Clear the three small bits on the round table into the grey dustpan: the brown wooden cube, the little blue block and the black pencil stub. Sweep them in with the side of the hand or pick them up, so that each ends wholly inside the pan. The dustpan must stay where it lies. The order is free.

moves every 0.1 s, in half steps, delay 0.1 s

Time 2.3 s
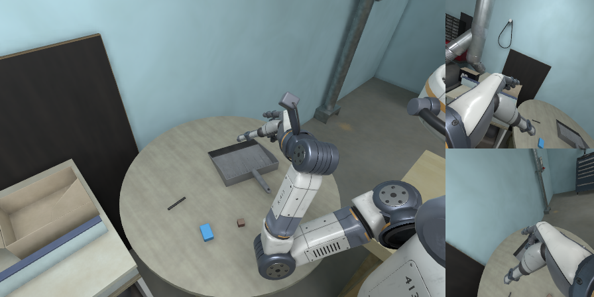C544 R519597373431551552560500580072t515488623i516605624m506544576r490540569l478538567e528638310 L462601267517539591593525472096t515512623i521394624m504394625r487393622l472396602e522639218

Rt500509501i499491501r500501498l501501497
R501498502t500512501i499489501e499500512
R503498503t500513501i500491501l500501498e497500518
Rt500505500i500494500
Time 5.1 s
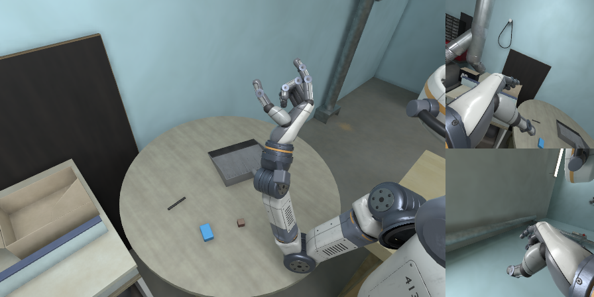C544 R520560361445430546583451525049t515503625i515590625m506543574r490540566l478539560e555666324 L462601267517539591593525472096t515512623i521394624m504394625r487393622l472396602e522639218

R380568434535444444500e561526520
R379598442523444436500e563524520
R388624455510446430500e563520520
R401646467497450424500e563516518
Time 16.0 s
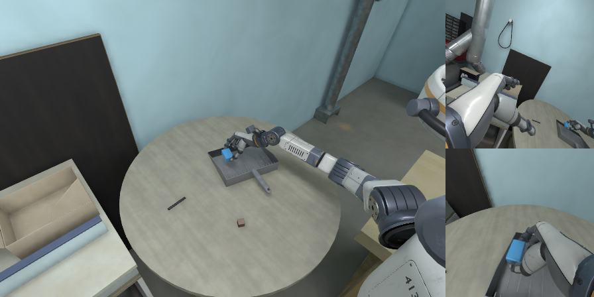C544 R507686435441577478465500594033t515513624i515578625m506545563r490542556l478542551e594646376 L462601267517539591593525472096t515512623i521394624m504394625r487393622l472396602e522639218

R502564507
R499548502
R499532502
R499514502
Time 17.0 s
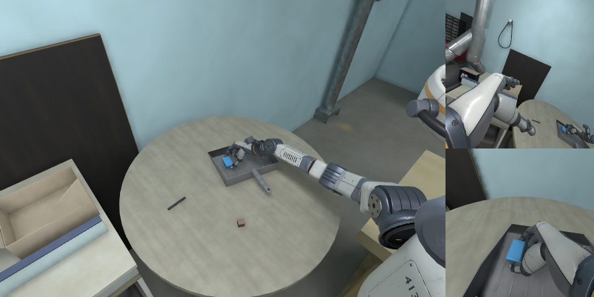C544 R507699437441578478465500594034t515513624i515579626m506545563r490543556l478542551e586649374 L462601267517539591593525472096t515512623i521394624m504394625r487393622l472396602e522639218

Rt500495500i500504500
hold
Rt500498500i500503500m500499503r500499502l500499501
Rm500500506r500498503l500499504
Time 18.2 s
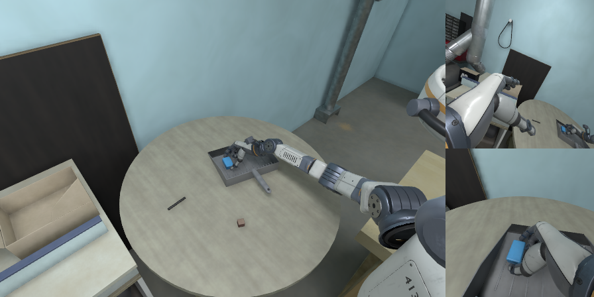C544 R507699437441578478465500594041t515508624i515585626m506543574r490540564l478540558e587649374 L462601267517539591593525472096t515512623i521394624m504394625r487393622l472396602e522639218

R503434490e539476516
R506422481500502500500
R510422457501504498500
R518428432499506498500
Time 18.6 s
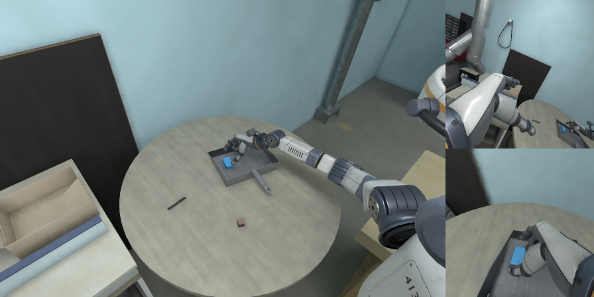C544 R508686435441578479466499594045t515505624i515588626m506544574r490540566l479539559e595645376 L462601267517539591593525472096t515512623i521394624m504394625r487393622l472396602e522638218

R526454412498506499500
R532482399500506500500
R533500395500506500500
R532506391498506499500
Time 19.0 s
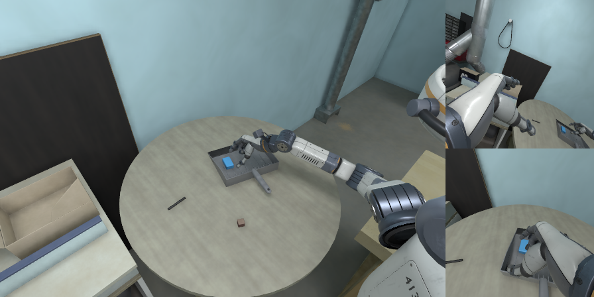C544 R513675417441579482470499596045t515505624i515588626m506544574r490540566l479539559e608649370 L462601267517539591593525472096t515512623i521394624m504394625r487393622l472396602e522639218

R531514392498506499500
R532524391499506498500
R531534394499506498500e536530419
R528540398498506499500e534526412
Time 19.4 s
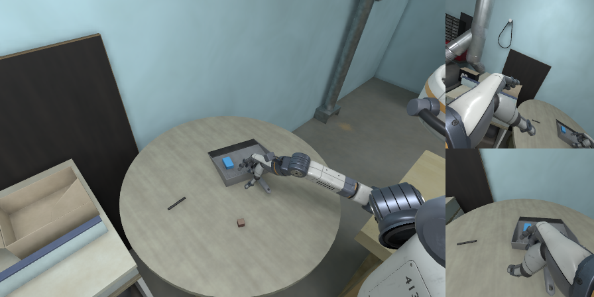C544 R520678394440579486476499597045t515505624i515588626m506544574r490540566l479539559e617657354 L462601267517539591593525472096t515512623i521394624m504394625r487393622l472396602e522639218

R525546407498506499500e529522406
R521546421498504499500e527510422
R518542437499502498500e529494452
R514534452500502500500e525488472
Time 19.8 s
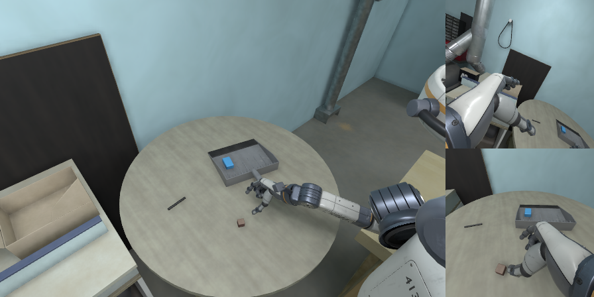C544 R526686375440579489481500598045t515505624i515588626m506544574r490540566l479539559e624661336 L462601267517539591593525472096t515512623i521394624m504394625r487393622l472396602e522639218

R506520473500500500500e514492487
R503508490e504498499
Re501498502
hold
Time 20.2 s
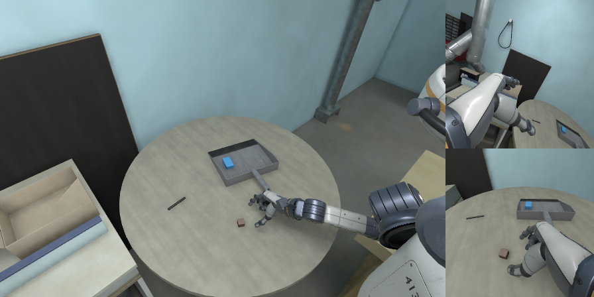C544 R528691368440580489481500598045t515505624i515588626m506544574r490540566l479539559e627660332 L462601267517539591593525472096t515512623i521394624m504394625r487393622l472396602e522639218

R496502501t500506500i500495500
R480514496500498500500t500512500i500489500e488506521
R463526491e473514528
R457534492500498500500t500501500i500499500
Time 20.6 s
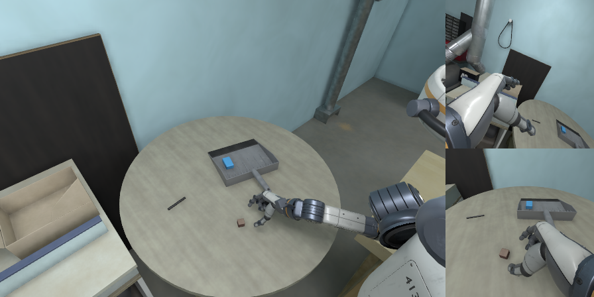C544 R526692368441580489481500598038t515510625i515583626m506544574r490540566l479539559e626660334 L462601267517539591593525472096t515512623i521394624m504394625r487393622l472396602e522639218

R460534493500496500500t501506499i501494499m500500499r500500499l500500499
R473530494t500502500i500497500m499500500r499500500l500500501
R485524496t500503500i500496500m500500501l500500501
R492514498t500502500i500497500m500500501l500500501
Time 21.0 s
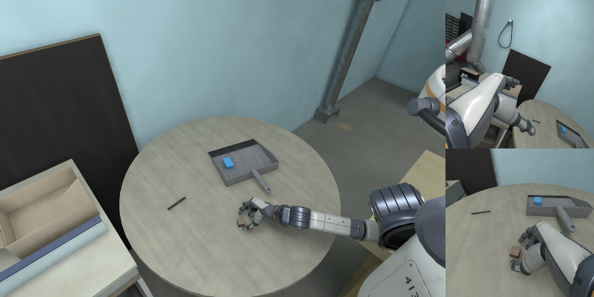C544 R518700366441580487478500598027t515518624i515575625m506543574r490540566l479539559e619665335 L462601267517539591593525472096t515512623i521394624m504394625r487393622l472396602e522639218

Rt501508499i501491499m500500498r500501498l500500498
Rt500501500i499500500m500500499r501500500l500500499
Ri500502500m500500501
Rt499502500i499497500m500500501r500500501l500500501
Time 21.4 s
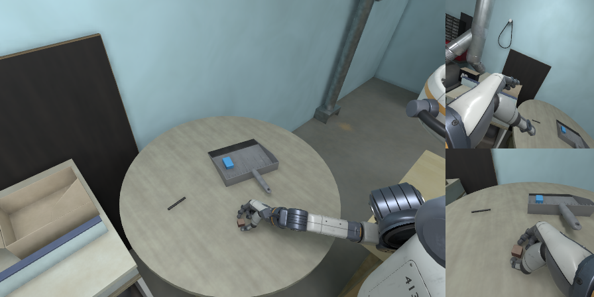C544 R517701366441580487479500598020t516522624i516570625m506543573r490540565l478539559e618665334 L462601267517539591593525472096t515512623i521394624m504394625r487393622l472396602e522639218

Ri500495500m500500501
hold
Rt500504500i500495500
Ri500495500
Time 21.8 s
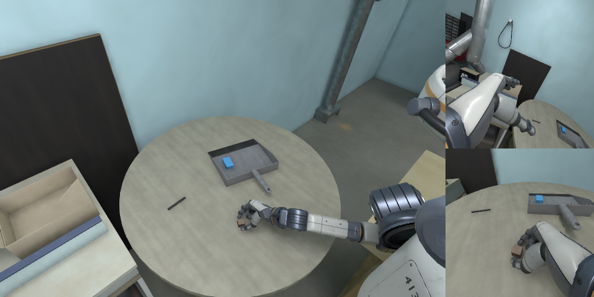C544 R517701366441580487479500598017t515524624i515569625m506543574r490540566l478539560e618665334 L462601267517539591593525472096t515512623i521394624m504394625r487393622l472396602e522639218

Rt500503500i500495500
Rt500503500i500495500
Rt500503500i500495500
Rt500503500i501495500
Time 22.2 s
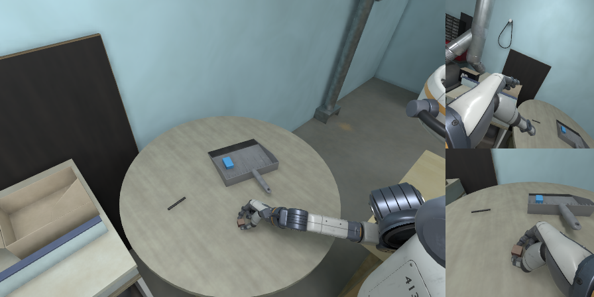C544 R517701366441580487479500598012t515527624i515563626m506543574r490540566l478539560e618665334 L462601267517539591593525472096t515512623i521394624m504394625r487393622l472396602e522639218

Rt500502500i500497499
Rt500507498i501492497m500500498r500500498l501500498
Rt501513496i502487495m500500497r500500497
Rt501514496l501501497
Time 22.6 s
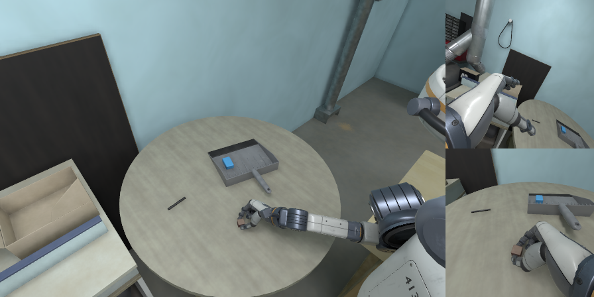C544 R517701366441580487479500598010t515527624i515561625m506543574r490540566l478539559e618665334 L462601267517539591593525472096t515512623i521394624m504394625r487393622l472396602e522639218

Rt501515496i502487496m500500497r500500497
Rm500500497r500500497l501500498
Rt502514496m500500497l500500498
Rm500500497r500500497l500500498
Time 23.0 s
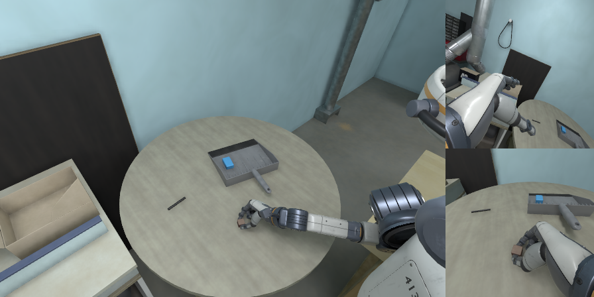C544 R517701366441580487479500598009t515529624i516560625m506544570r490540562l479540556e618665334 L462601267517539591593525472096t515512623i521394624m504394625r487393622l472396602e522639218

R500496500
R501484502m500500497r500501497l500501498
R501470504
R501454504m500500497r500501498l500501498
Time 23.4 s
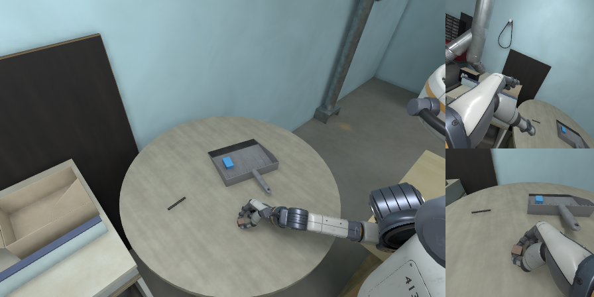C544 R517700366441580487479500598009t515529624i515561625m506544567r490540559l479540554e618665335 L462601267517539591593525472096t515512623i521394624m504394625r487393622l472396602e522639218

R500438508e498494529
R500426521m500501497r500501498l500501498e493490544
R500422537e488486555
R499434560e488480561
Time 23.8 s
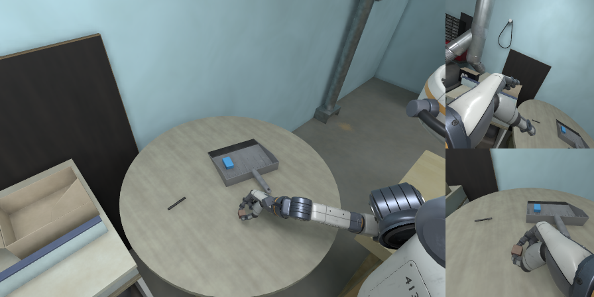C544 R517687368441580488479499598009t515529624i515561625m507544564r490541557l478541552e618664341 L462601267517539591593525472096t515512623i521394624m504394625r487393622l472396602e522639218

R499452583r499502499e492474564
R500472600e493470558
R501488604e496470551
R502496607e493472546
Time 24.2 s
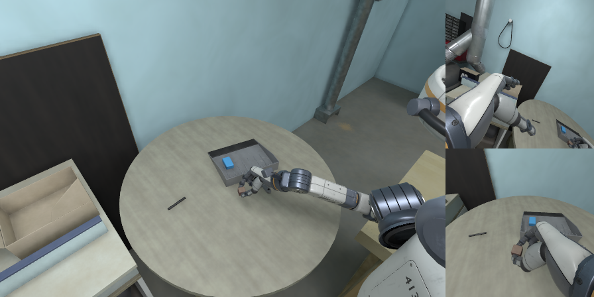C544 R517676388441580487478500598009t515529624i515561625m507545563r490543555l478542551e615657357 L462601267517539591593525472096t515512623i521394624m504394625r487393622l472396602e522638218

R502500607e489472545
R502500609e485470544
R500500606e479470542
R500502606e475470543
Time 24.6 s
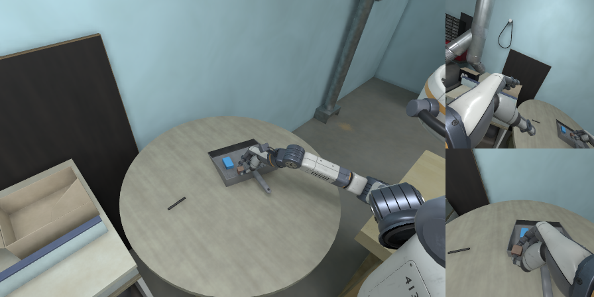C544 R517676408441580487478500598009t515529624i515561625m507545563r489543555l478542551e613652364 L462601267517539591593525472096t515512623i521394624m504394625r487393622l472396602e522639218

R501510602e472470540
R501530596
R501552584
R501568561
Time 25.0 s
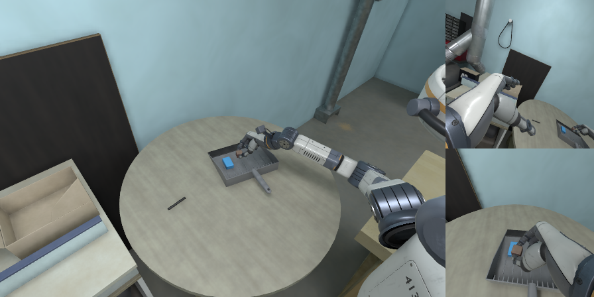C544 R517678430441579487478500598009t515529624i515561625m507545563r489543555l478542551e607645373 L462601267517539591593525472096t515512623i521394624m504394625r487393622l472396602e522638218

R502574536
R501570517
R502562507
R501546502
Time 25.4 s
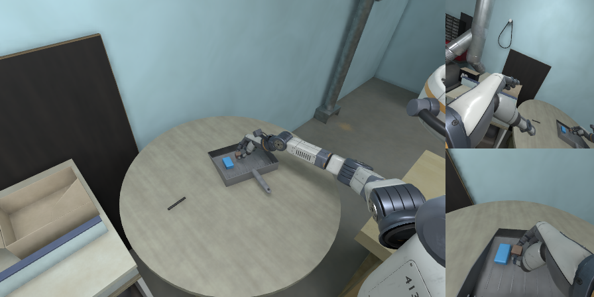C544 R518693440441579487479500598009t515529624i515561625m507545563r489543555l478542551e599646375 L462601267517539591593525472096t515512623i521394624m504394625r487393622l472396602e522639218

R499530502
hold
R500504500
hold
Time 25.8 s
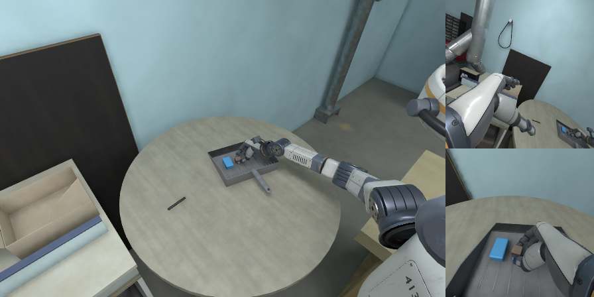C544 R518699441441580487479499598009t515529624i515561625m507545563r489543555l478542551e597647374 L462601267517539591593525472096t515512623i521394624m504394625r487393622l472396602e522639218

hold
Rt501510498i502490497
Rt500503499i500496499
Rt500499500i500501500
Rt500497500i499503500
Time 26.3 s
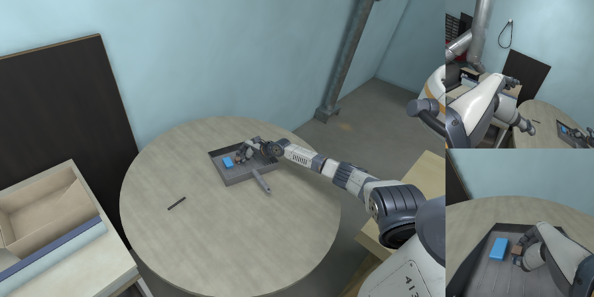C544 R518700440441580488479499598010t515528624i515561626m507545563r489543555l478542551e597647374 L462601267517539591593525472096t515512623i521394624m504394625r487393622l472396602e522639218

Rt500496500i499505500
Ri500504500
Rt500499500i500505500m500500502r500499502l500499501
Rt500501500m500499505r500498504l500498504
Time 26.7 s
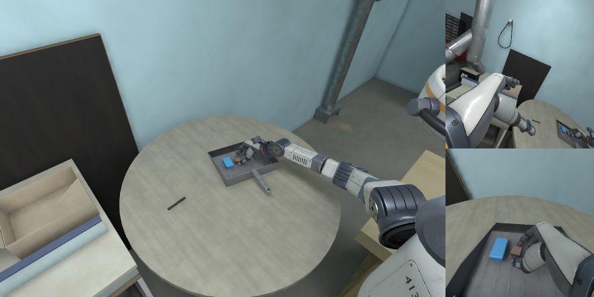C544 R518700440441580488479499598016t515524624i515566626m507545563r489543555l478542551e597647374 L462601267517539591593525472096t515512623i521394624m504394625r487393622l472396602e522639218

Rm500499504r501496505l501497504
Rm500499507r500498506l501499505
Rm500500504
Rm500501504l500500503
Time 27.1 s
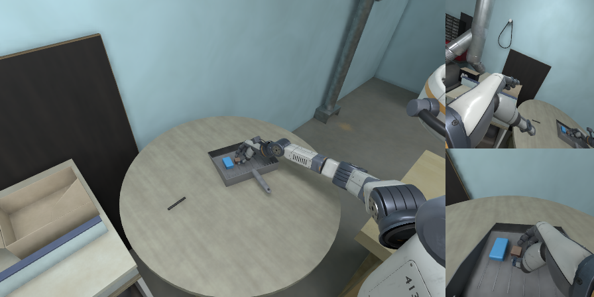C544 R518700440441580488479499598016t515525624i515569626m507543570r490540562l478540556e597647374 L462601267517539591593525472096t515512623i521394624m504394625r487393622l472396602e522639218

Rm500500502r500500502
R500498500t500493501i500506500m500500502r500500502l500500502
R500486500t500491501i500508500m500500502r500500502l501500502
R500470500t500492500m500500502r500500502
R497456497
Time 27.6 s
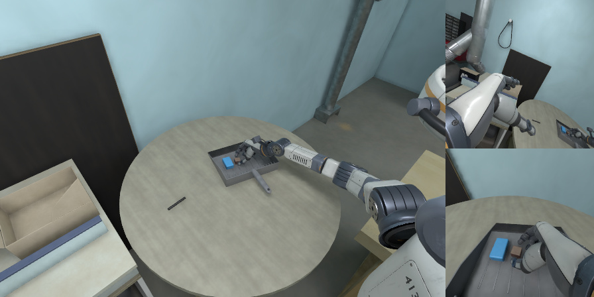C544 R518698440441580488479500598023t515520625i515574626m507544573r490540565l478539559e597647374 L462601267517539591593525472096t515512623i521394624m504394625r487393622l472396602e522639218

R495448494
R488444490
R482448484
R477460479
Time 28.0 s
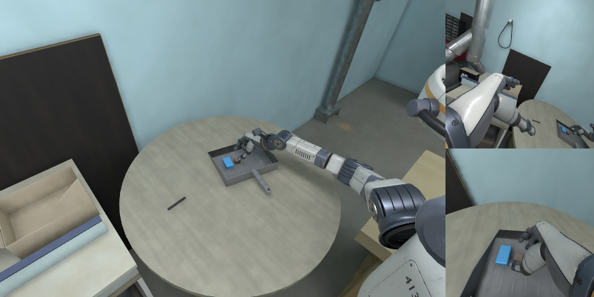C544 R516686439441580488479499598029t515517624i515577626m507543574r490540566l479539560e600644376 L462601267517539591593525472096t515512623i521394624m504394625r487393622l472396602e522639218

R477474479
R485486487
Re501494504
hold
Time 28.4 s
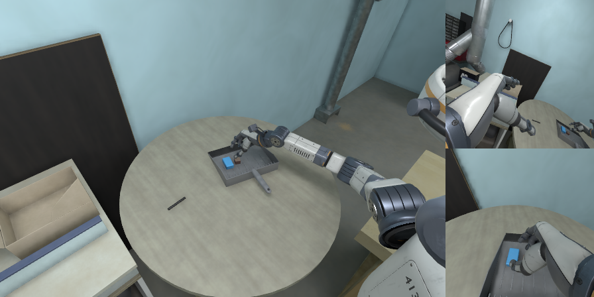C544 R512682436441580488479499598029t515516624i515577626m507543574r490540566l479539560e600644376 L462601267517539591593525472096t515512623i521394624m504394625r487393622l472396602e522639218

hold
hold
Rt500497501i500504501
Rt500488501i500514501
Rt500480501i500520500
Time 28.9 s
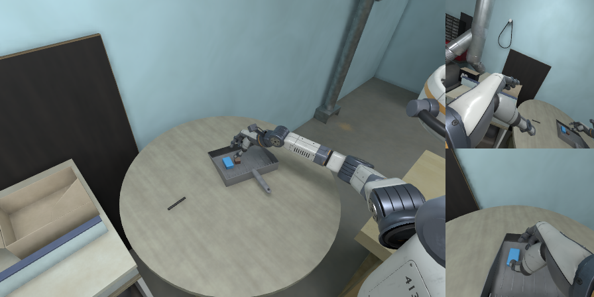C544 R512681435441580488479499598030t515516624i515578626m507543574r490540566l479539560e600643376 L462601267517539591593525472096t515512623i521394624m504394625r487393622l472396602e522639218

Rt500476498i500523497
Rt500482497i500516497
hold
hold
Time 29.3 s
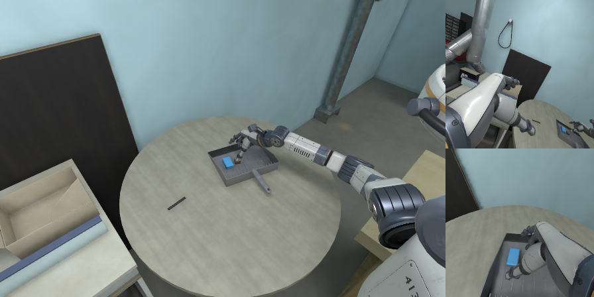C544 R512681436441580488479500598067t515492624i515603624m507543574r490540566l479539560e600643376 L462601267517539591593525472096t515512623i521394624m504394625r487393622l472396602e522639218

hold
R484498485501498498500t500510502i500494502
R465496471502494494500t500516501i500488502
R449494460502488486500t500516498i500488501 L500500500
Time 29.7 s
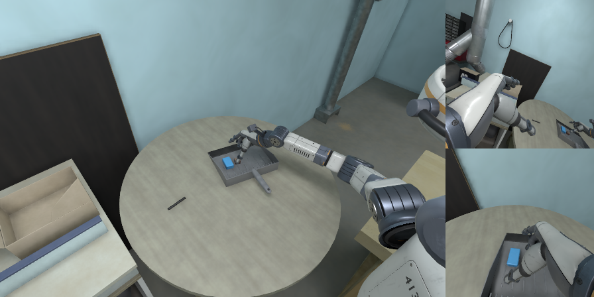C544 R511681434441580487478500598070t515489623i515605624m507543574r490540566l479539560e600644376 L462601267517539591593525472096t515512623i521394624m504394625r487393622l472396602e522639218

R441494454504484480500t500512493i500489497
R435492446507480477500t501511487i500490491
R430494440510478474500t501510485i501487482
R426494439512478474500t501512488i501489485
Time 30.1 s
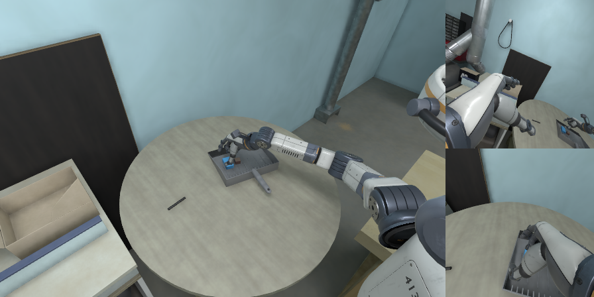C544 R497680422457589484465500594038t515511615i515585620m507543574r490540566l479539560e588639381 L462601267517539591593525472096t515512623i521394624m504394625r487393622l472396602e522639218

R426494441512478474500t501512494i501490491
R424498438512478474500i501489498
R423502436513476477500t500503500i501490500
R423508434515476477500i500495500
